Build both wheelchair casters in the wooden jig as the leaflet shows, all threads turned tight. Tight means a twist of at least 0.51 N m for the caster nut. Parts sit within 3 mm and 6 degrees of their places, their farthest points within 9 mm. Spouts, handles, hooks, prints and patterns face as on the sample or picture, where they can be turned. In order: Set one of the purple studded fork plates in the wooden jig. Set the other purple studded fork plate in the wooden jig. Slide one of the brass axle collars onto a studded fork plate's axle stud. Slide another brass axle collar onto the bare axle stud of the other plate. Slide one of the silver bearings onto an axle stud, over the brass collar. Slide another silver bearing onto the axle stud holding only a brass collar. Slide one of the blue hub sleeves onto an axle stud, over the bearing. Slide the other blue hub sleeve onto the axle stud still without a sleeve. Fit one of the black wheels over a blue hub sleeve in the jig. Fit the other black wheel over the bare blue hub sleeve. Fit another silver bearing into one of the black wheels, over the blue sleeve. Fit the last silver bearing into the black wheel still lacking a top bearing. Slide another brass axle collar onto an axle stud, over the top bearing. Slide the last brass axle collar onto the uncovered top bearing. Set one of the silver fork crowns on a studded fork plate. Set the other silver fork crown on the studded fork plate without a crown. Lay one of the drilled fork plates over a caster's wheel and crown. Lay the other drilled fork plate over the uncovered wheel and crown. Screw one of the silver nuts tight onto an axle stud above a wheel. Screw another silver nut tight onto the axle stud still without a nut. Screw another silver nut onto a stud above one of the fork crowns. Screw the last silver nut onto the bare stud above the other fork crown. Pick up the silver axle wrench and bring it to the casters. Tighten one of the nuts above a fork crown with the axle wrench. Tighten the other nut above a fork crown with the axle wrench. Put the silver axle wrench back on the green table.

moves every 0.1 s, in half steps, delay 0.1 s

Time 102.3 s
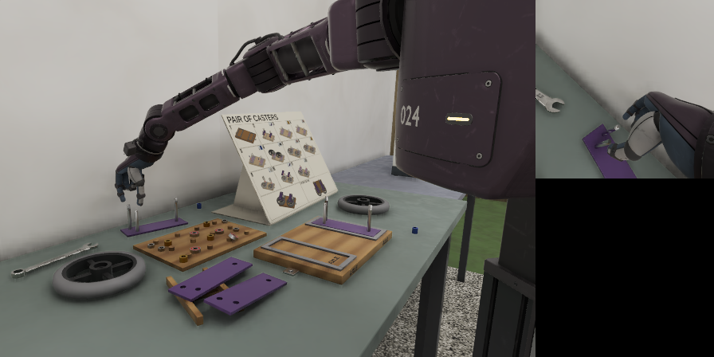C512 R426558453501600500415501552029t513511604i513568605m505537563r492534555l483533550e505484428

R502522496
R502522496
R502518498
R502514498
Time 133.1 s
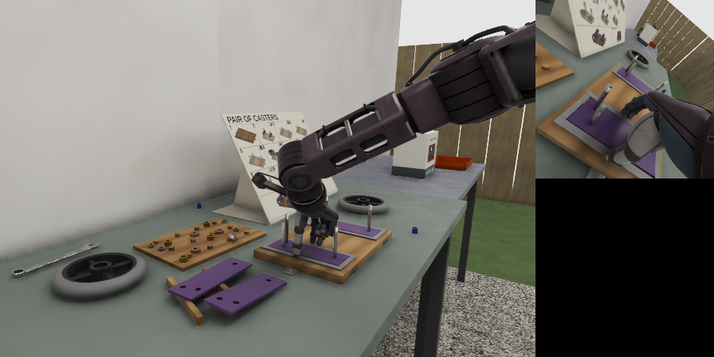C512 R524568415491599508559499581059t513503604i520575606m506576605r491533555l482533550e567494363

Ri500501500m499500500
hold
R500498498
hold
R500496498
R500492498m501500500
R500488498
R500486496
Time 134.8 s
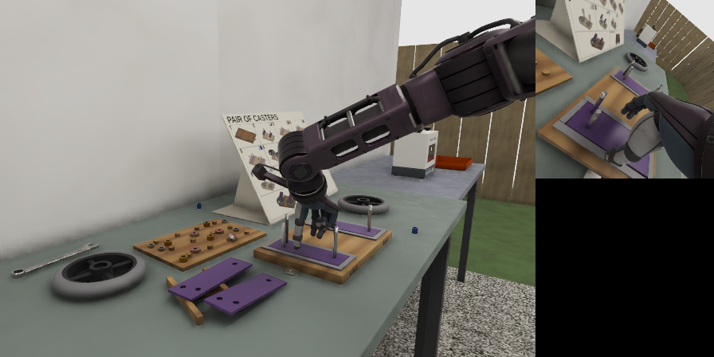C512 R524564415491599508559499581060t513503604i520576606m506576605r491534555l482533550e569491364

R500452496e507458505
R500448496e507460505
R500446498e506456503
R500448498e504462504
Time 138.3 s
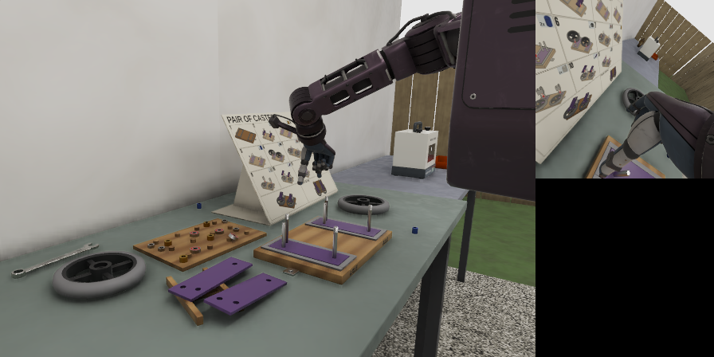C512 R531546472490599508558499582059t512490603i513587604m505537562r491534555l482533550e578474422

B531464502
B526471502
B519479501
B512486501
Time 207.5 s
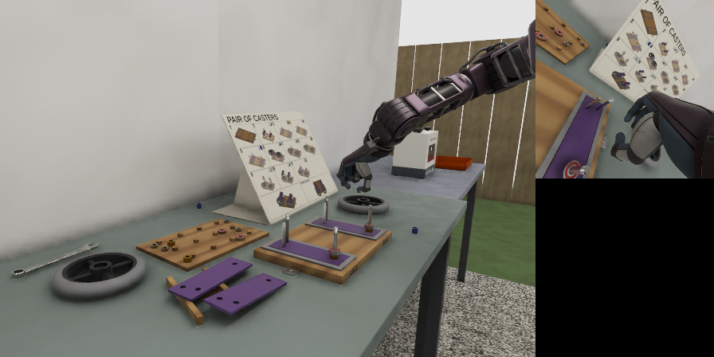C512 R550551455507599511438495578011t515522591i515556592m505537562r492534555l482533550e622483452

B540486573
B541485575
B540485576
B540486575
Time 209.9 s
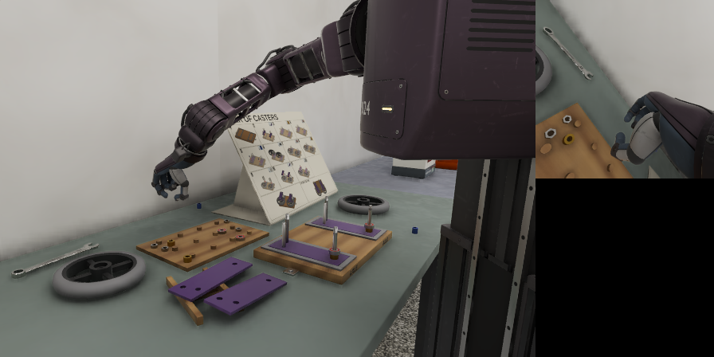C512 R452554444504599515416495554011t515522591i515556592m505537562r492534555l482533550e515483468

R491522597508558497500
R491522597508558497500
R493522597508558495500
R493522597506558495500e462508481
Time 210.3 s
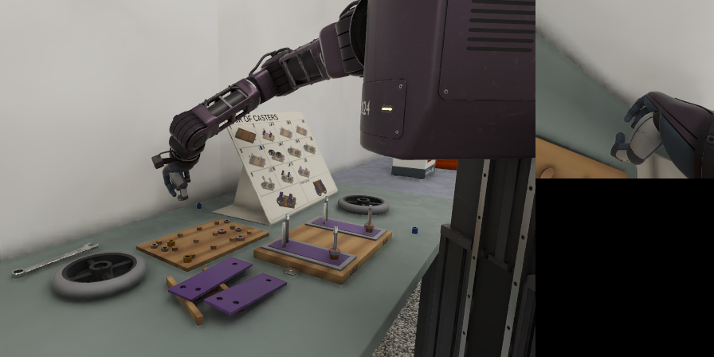C512 R451559465513598516445494583011t515522591i515556592m505537562r492534555l482533550e511486466

R493522597506558495500
R490520595506556495500
R493518581504548496500
R496514565504538496500
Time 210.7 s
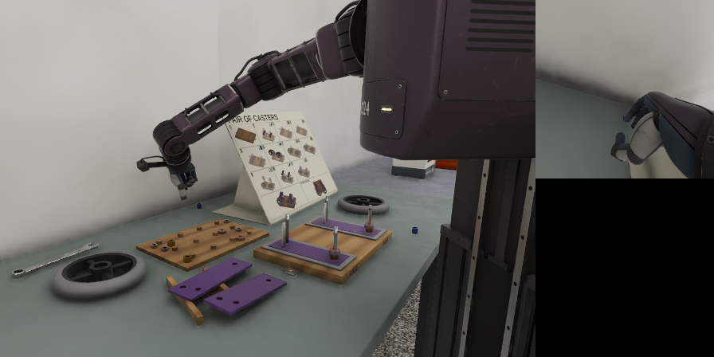C512 R450563483522597512478492597011t515522591i515556592m505537562r492534555l482533550e504488462

R497508536502522498500
hold
hold
hold
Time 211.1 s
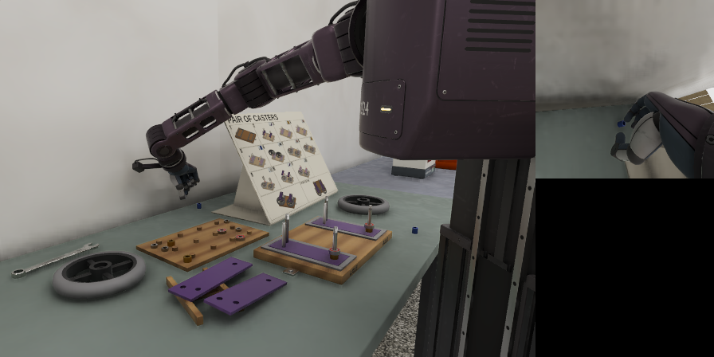C512 R449565492526596509496492600011t515522591i515556592m505537562r492534555l482533550e499491458

hold
R504500504
R509502511
R516506521
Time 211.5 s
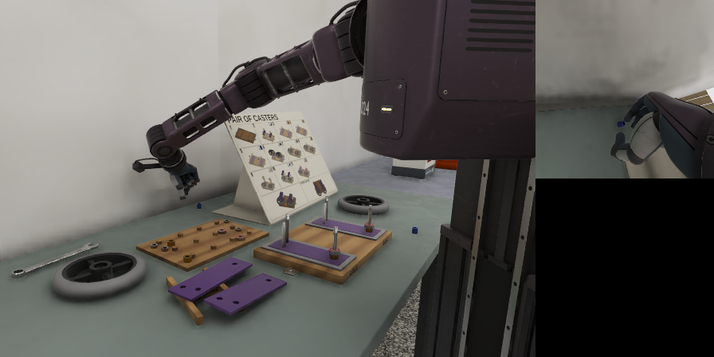C512 R449566492525596509496492600011t515522591i515556592m505537562r492534555l482533550e499491458

R521510528502498500500
R523512532
R523514534
R521516530
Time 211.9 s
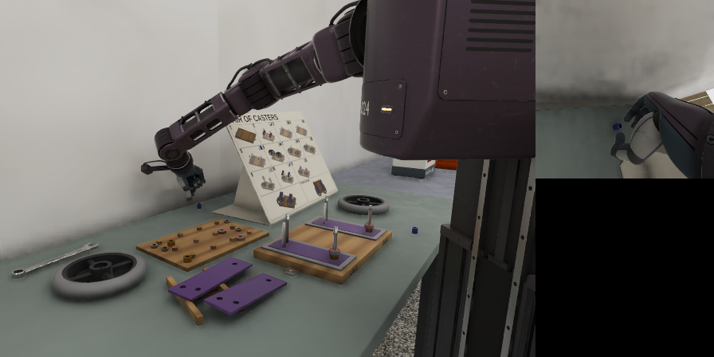C512 R453568498526596510495491599011t515522591i515556592m505537562r492534555l482533550e501492459

R518518524
R511518515
R509518507
R504516502
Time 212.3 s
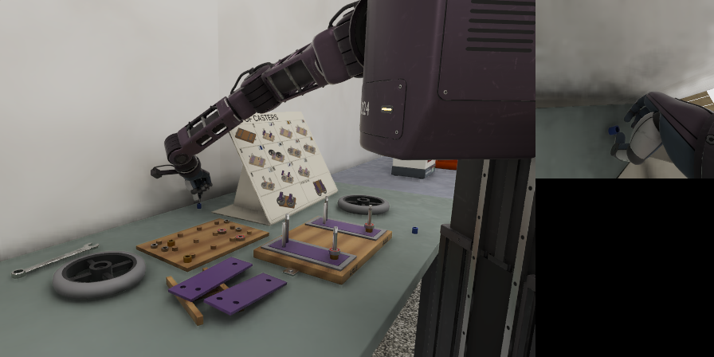C512 R456572503526596510495491599011t515522591i515556592m505537562r492534555l482533550e502494459

R502514500
R502512500
R502508498
R502504498
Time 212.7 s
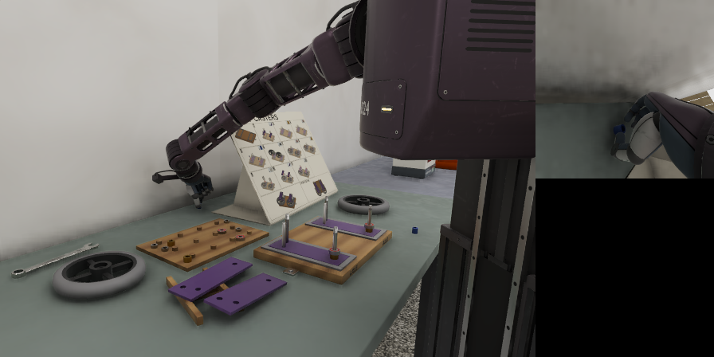C512 R457575504526596510495491599011t515522591i515556592m505537562r492534555l482533550e501496458

hold
hold
hold
Rt500505500i501495500
hold
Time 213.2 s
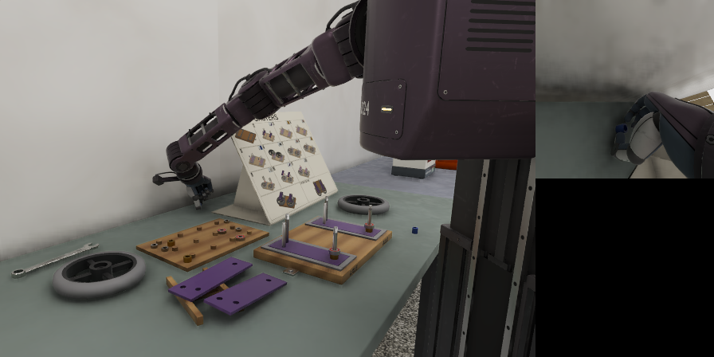C512 R457576504525596510495491599011t515523591i515556592m505537562r492534555l482533550e501497458

Ri500495500
Ri500495500
Rt500501500i500495500
Rt499497500i500499500
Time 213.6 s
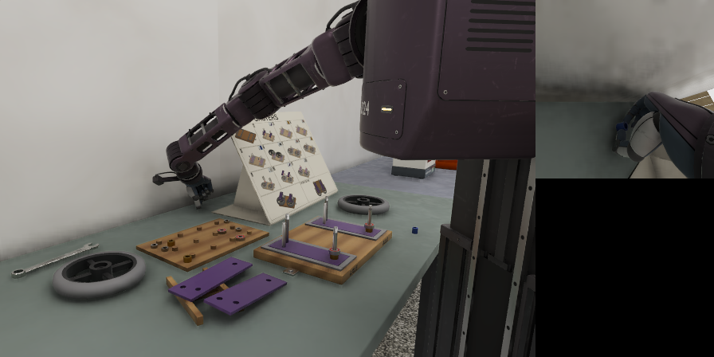C512 R457576504525596510495491599004t515527591i515550592m505537562r492534555l482533550e501497458

Rt500500498i500498498m500500499l500500499
Rt501503497i501497497m500500497r500500497l501500498
Rt501505498i501495498
Rm500500497l501500498
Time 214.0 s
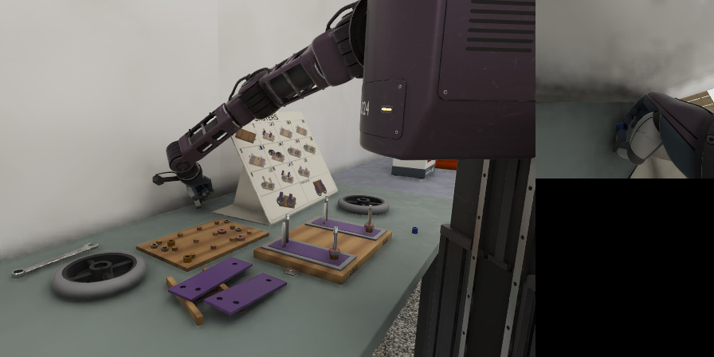C512 R457576504525596510495491599003t515527590i516548591m505537560r492534554l482533549e501497458

Rm500500497r500500498l500500498
Rt500504499r500500498l500500498
Rm500500497r500500498l500500498
Rt500502499i500498499
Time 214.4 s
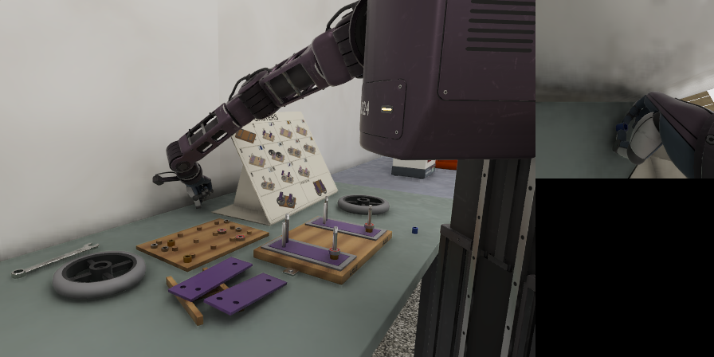C512 R457576504525596510495491599003t515527590i516547591m505537557r492534551l482533546e501497458

R502496498m500500499r499501499l500501499
R500494498m500500501
R500488496t500503499
R499484494
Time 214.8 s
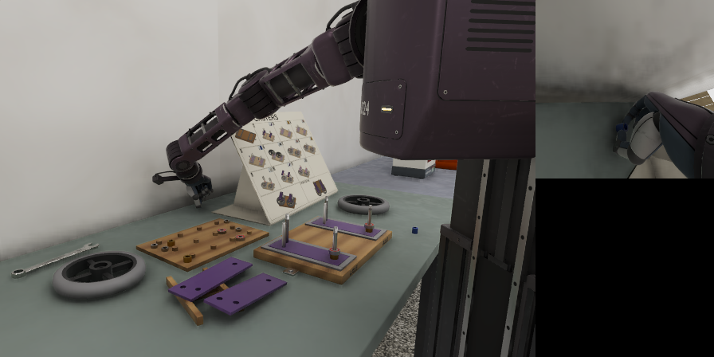C512 R456575504525596510495491599003t515526590i515547591m505537556r491534550l482534545e501497458

R497478488
R492474483
R488472475
R483474467
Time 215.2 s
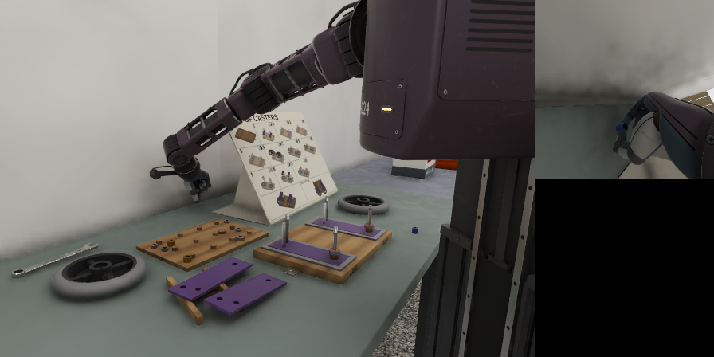C512 R455571501525596510495491599003t514527590i515548591m505537557r491534550l482534545e502494459

R480474458
R478476454e485486493
R482480457
R485484465
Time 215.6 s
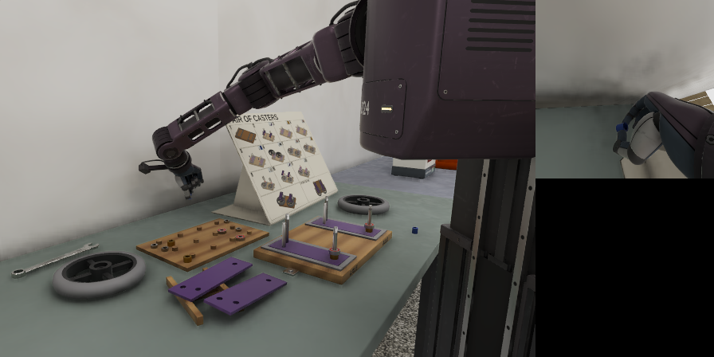C512 R450566492525596510495491599003t514527590i515548591m505537557r491534550l482534545e500491459

R492490479
hold
hold
hold
R497488494500496500500e496486500
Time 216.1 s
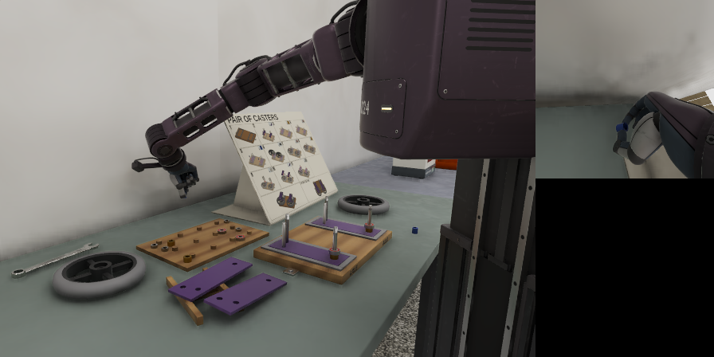C512 R449564490525596510495491599003t514527590i515548591m505537557r491534550l482534545e499490458

R493472487500490500500e496472504
R486450477500480500500e505462512
R481434470500472500500e516456517
R478430460500464500500e522458518
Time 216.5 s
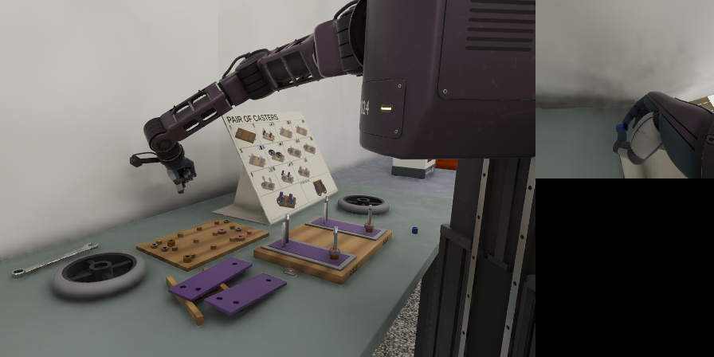C512 R447558487524596513485491598003t514527590i515548591m505537557r491534550l482534545e500483460

R478436452502458500500
R477458442502454500500e515474511
R478476432500448500500
R485490421500448498500
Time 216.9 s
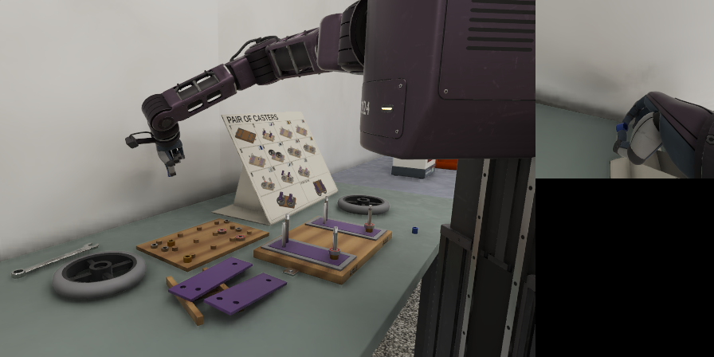C512 R442547479520596519460490591003t514527590i515548591m505537557r491534550l482534545e504478462

R498496416500450500500
R510498409500452500500
R521500404500454500500
R527504403500456500500
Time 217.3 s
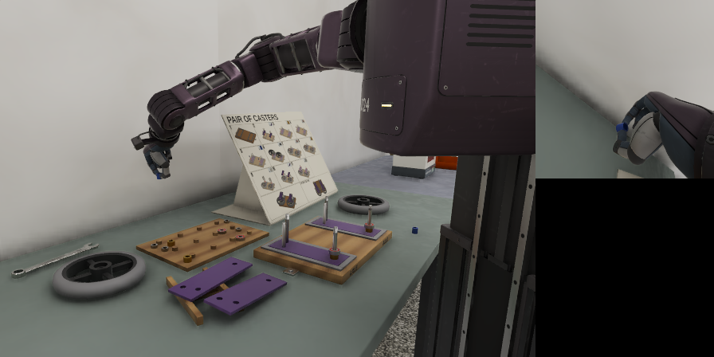C512 R441546459511596527427490567003t514527590i515548591m505537557r491534550l482534545e507477464

R529510403498458500500t501503499i501497498
R532516407498460500500t501504499i501496498e494502499
R530518411500462500500m500500499r500501499e485498493
R527518423500468500500l500500499
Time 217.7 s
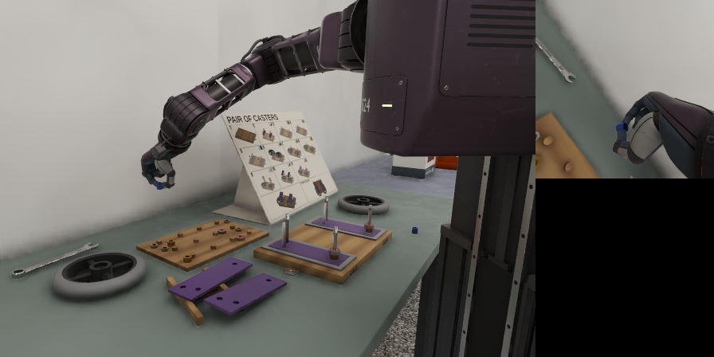C512 R446548442504596528412490546003t514527590i516547591m505537557r491534550l482534545e507478464

R523516440500476498500m500501498
R513510465500486498500r500501499
R505502488
hold
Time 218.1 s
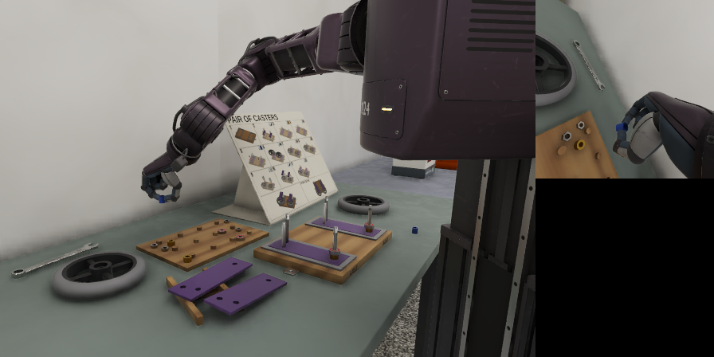C512 R450551430499596529405490529003t515527590i516547591m505538555r491535549l482534544e504479462

hold
hold
B498501497
B494503489
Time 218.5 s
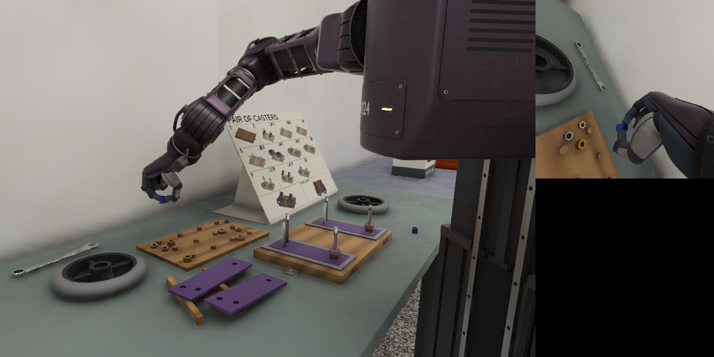C512 R451551430499596529405490529003t515527590i516547591m505538555r491536549l482534544e504479463

B487506477
B481509465
B475513454
B470516444
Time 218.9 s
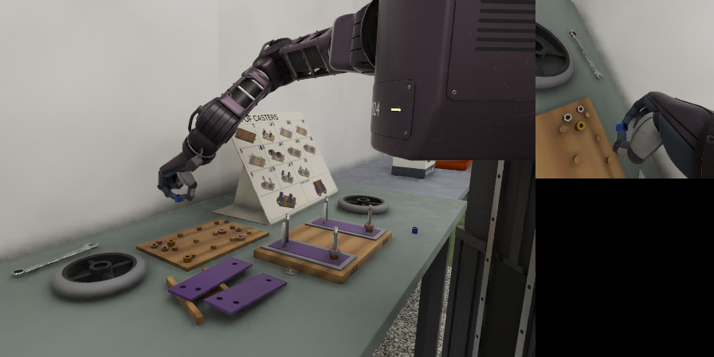C512 R460551435501596529407491535003t515527590i516547591m505538555r491536549l482534544e516479465

R502498496 B466518436
B463519431
B461521427
B460522425
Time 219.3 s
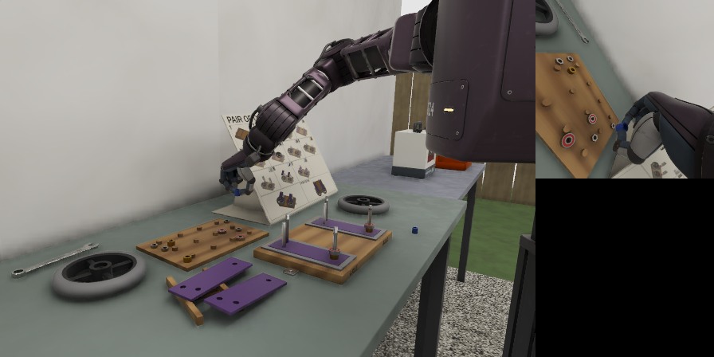C512 R492551447506596528415490552003t515527590i516547591m505538555r491536549l482534544e552479465

B460522425
B462521427
B464519430
B467517437
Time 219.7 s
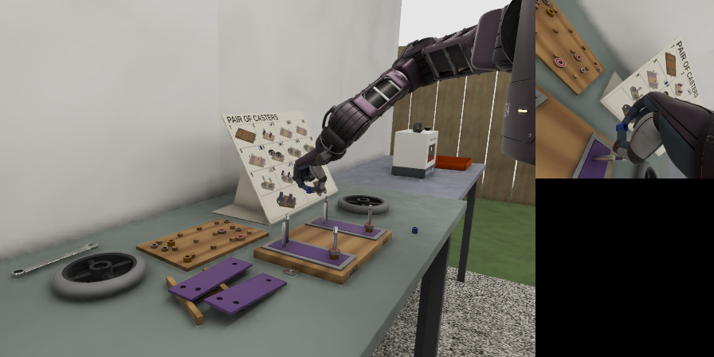C512 R538551453513596526431490572003t515527590i516547591m505538555r491536549l482534544e605479454

B470515446
B475513455
B481510465
B488506476
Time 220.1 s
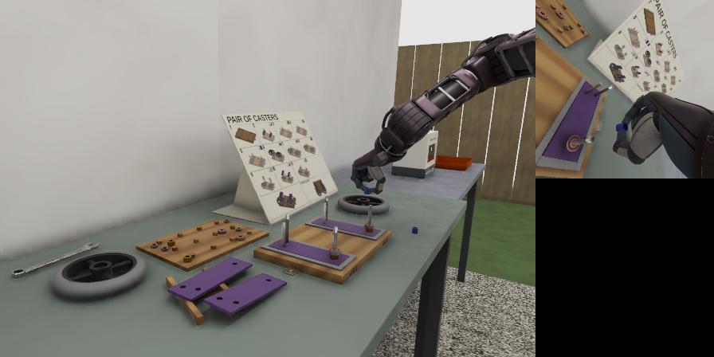C512 R564551451516596523442490581003t515527590i516547591m505538555r491536549l482534544e626479445

B494502489
hold
hold
hold
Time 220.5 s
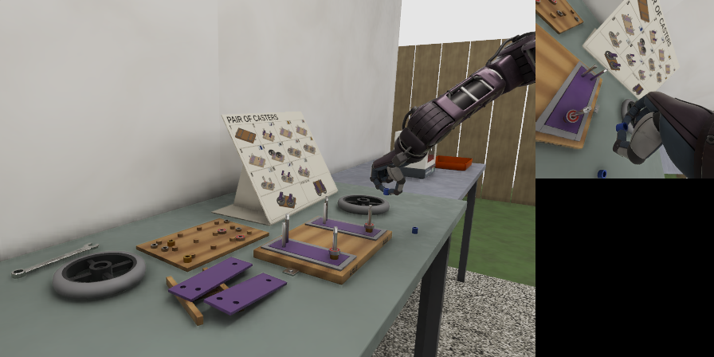C512 R572551450518596523446490584003t515527590i516547591m505538555r491536549l482534544e634479441

hold
hold
Rt501505498i500496499
hold
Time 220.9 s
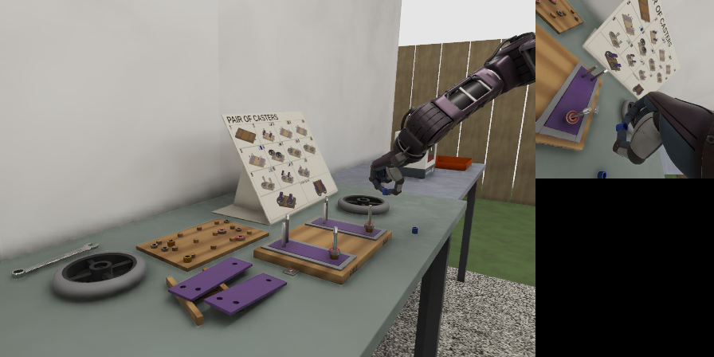C512 R572551450518596523446490584003t515527590i516547591m505538555r491536549l482534544e633479441

hold
hold
R491498489500492500500
R482498476500484500500
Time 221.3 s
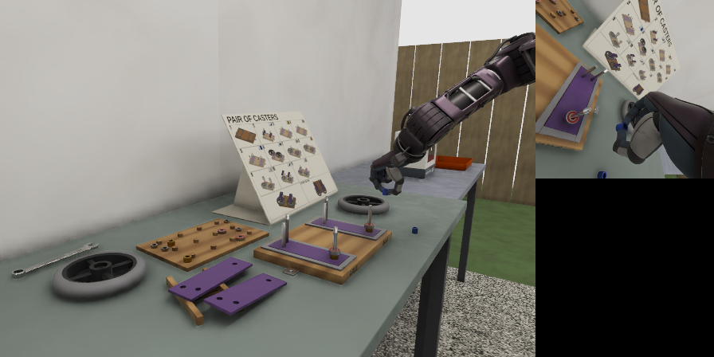C512 R572551451518596523446490584003t515527590i515547592m505538555r491536549l482534544e633479441

R468498457500470500500
R455498442502458500500
R446498431502448500500
R441496427500444500500
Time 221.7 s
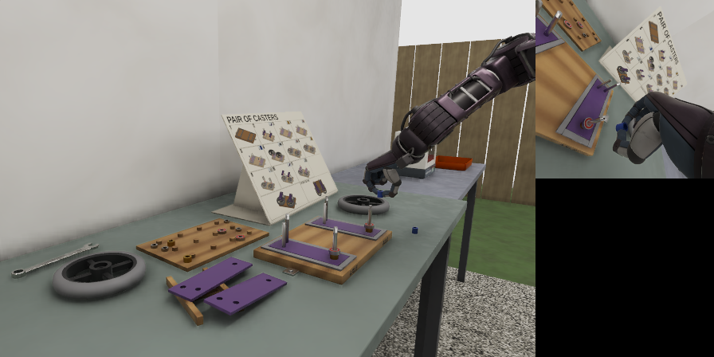C512 R565551443513596526431490571003t515527590i515547592m505538555r491536549l482534544e630479442

R439496425500442500500
R441496425500442502500
R439498425500442502500
R439496425498442502500
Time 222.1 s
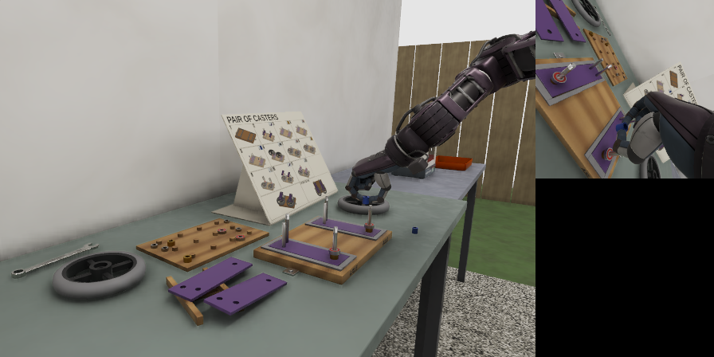C512 R553550428502595530408490538003t515527590i515547592m505538555r491536549l482534544e623480442

R439496427500444500500
R444496431500446500500
R450496438500452502500e453486496
R461498449498462502500
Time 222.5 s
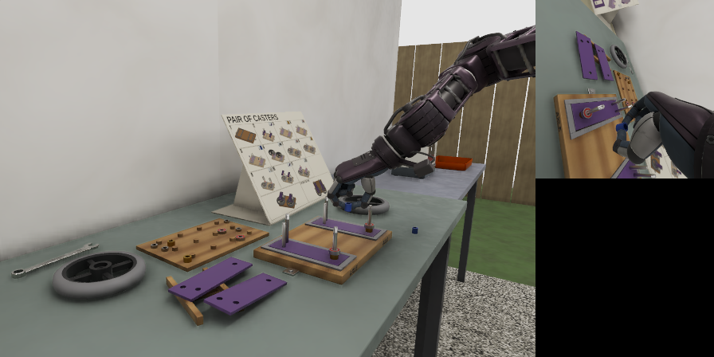C512 R538549412488595527401489494003t515527590i515547592m505538555r491536549l482534544e610478442

R477498472498478500500
R493498489
R500498498
hold
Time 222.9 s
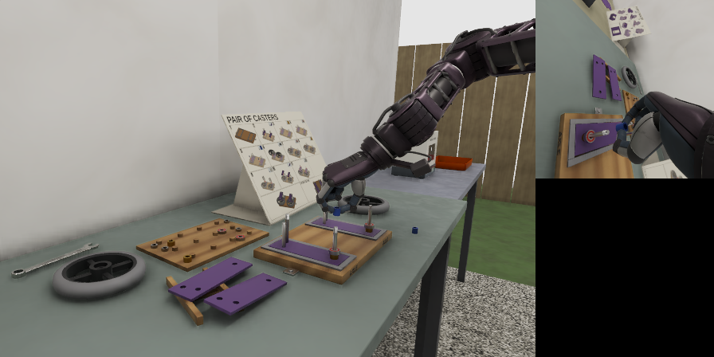C512 R534549407484596525403489481003t515527590i515547592m505538555r491536549l482534544e607477441

hold
hold
R500500498
R498500498
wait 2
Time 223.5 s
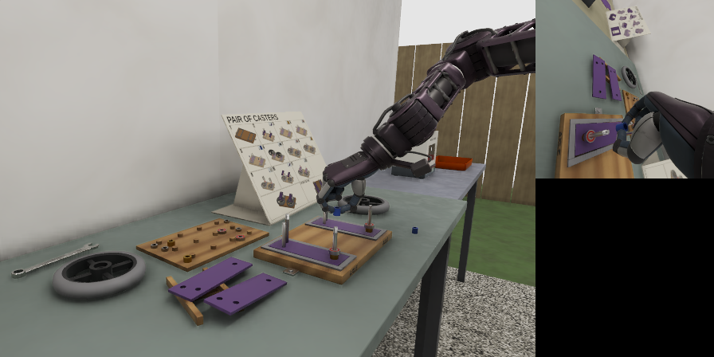C512 R534549407484596525402489481003t515527590i515547592m505538555r491536549l482534544e607477441

hold
R500504498
R500508498
R500514498500500502500t501504499i501495497
R502518498
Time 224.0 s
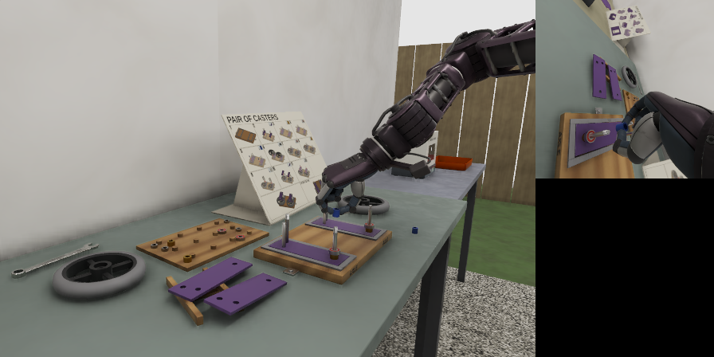C512 R534550407484596525402489481003t515527590i515547592m505538555r491536549l482534544e607478441

R502520498
R500518498
R498514498
R500510498
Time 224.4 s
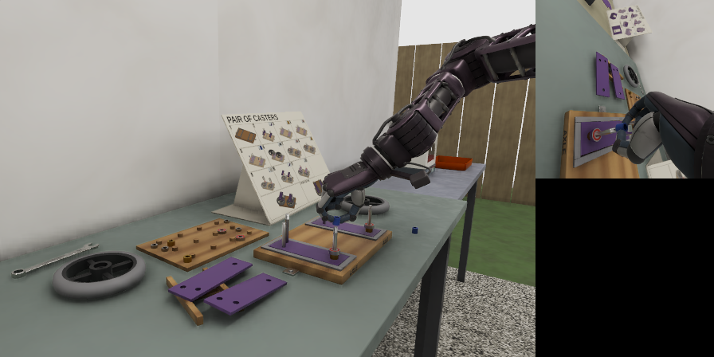C512 R534554407484595525403488481003t515527591i516547591m505538555r491536549l482534544e607481441

R500506498
R500504498
hold
hold
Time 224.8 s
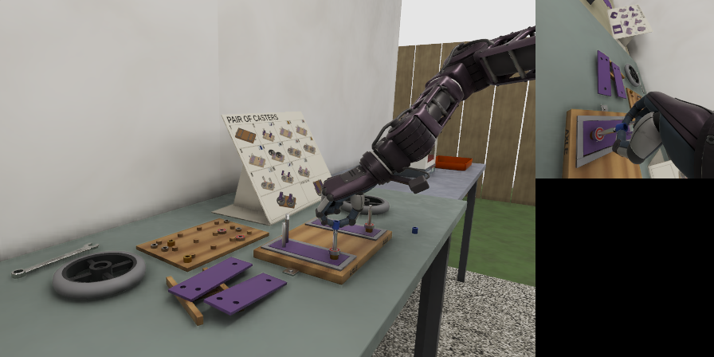C512 R534556407484596525403488481003t515527591i516547591m505538555r491536549l482534544e607483441

hold
R500502498
R500506498
R500510498496500500500
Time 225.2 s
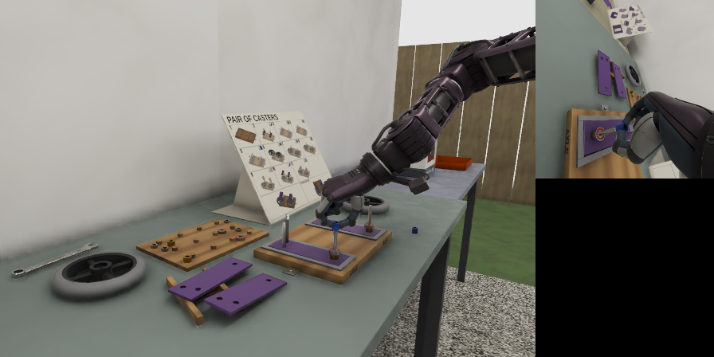C512 R534556407484595525403488481003t515527591i516547591m505538555r491536549l482534544e607483441

R500514498494500499500
R500516498490498497500
R500518498484498497500
R500520500480500498500
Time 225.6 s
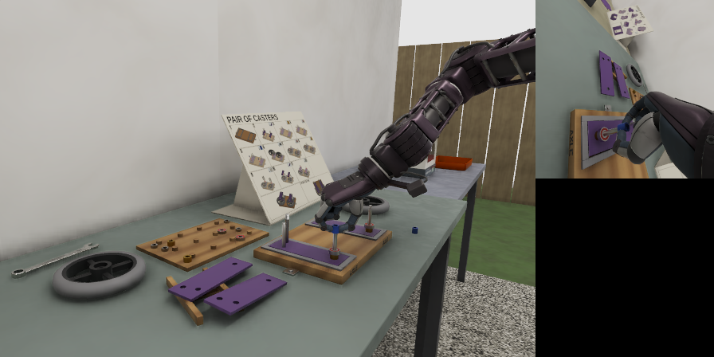C512 R534559407484597519403488481003t515526591i516547591m505538555r491536549l482534544e607484441

R500518500480500496500
R500518498484498497500
R500518498488498497500
R500518498
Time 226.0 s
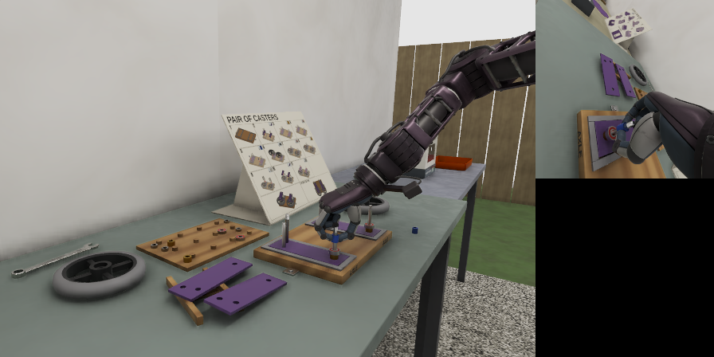C512 R534563407486599506402487482003t515526591i516547591m505538554r491536549l482534544e608486441

R500516498t500505498i501497499
R500510498498500500500
R500506498
hold
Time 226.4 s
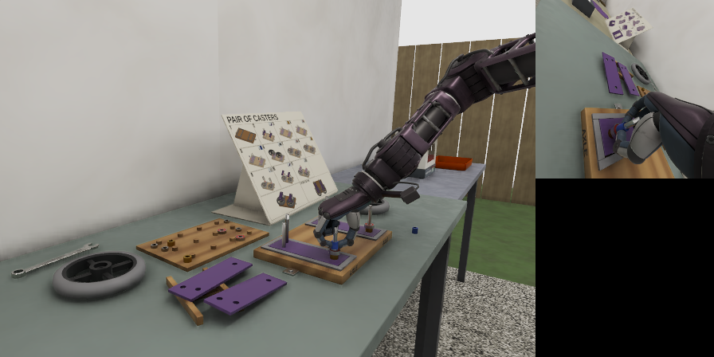C512 R534566407487599503402488482003t515527591i516547591m505538554r491536549l482534544e608487441

hold
hold
Rt500503499i500498499
Rt501500500i500499500
Rt500498500i500502500
